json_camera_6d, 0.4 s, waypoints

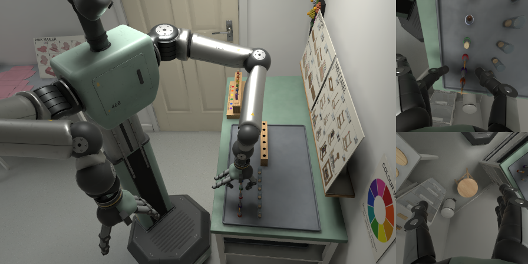R -180 252 763, 12 70 70, 71 -55 43, 126, tips 0 -75 145, 23 74 147, 0 74 147, -23 74 147. L 171 224 1207, 5 70 71, 99 7 -14, 48, tips 0 33 145, 23 -99 133, 0 -32 146, -23 -103 129. Base. Camera 1114, -12 -70 -70
{"right": {"position": [-0.180, 0.252, 0.763], "rotation": [-0.691, -0.451, 0.566, 0.713, -0.554, 0.429], "gripper": 0.126, "thumb": [0.000, -0.075, 0.145], "index": [0.023, 0.074, 0.147], "middle": [0.000, 0.074, 0.147], "ring": [-0.023, 0.074, 0.147]}, "left": {"position": [0.171, 0.224, 1.207], "rotation": [0.147, -0.711, 0.688, 0.988, 0.072, -0.136], "gripper": 0.048, "thumb": [0.000, 0.033, 0.145], "index": [0.023, -0.099, 0.133], "middle": [0.000, -0.032, 0.146], "ring": [-0.023, -0.103, 0.129]}, "base": [0.000, 0.000, 0.000]}

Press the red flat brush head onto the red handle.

{"right": {"position": [-0.180, 0.253, 0.762], "rotation": [-0.690, -0.450, 0.567, 0.713, -0.554, 0.429], "gripper": 0.126, "thumb": [0.000, -0.075, 0.145], "index": [0.023, 0.074, 0.147], "middle": [0.000, 0.074, 0.147], "ring": [-0.023, 0.074, 0.147]}, "left": {"position": [0.179, 0.243, 1.225], "rotation": [0.147, -0.711, 0.687, 0.988, 0.073, -0.136], "gripper": 0.048, "thumb": [0.000, 0.034, 0.145], "index": [0.023, -0.103, 0.129], "middle": [0.000, -0.032, 0.146], "ring": [-0.023, -0.102, 0.130]}, "base": [0.000, 0.000, 0.000]}
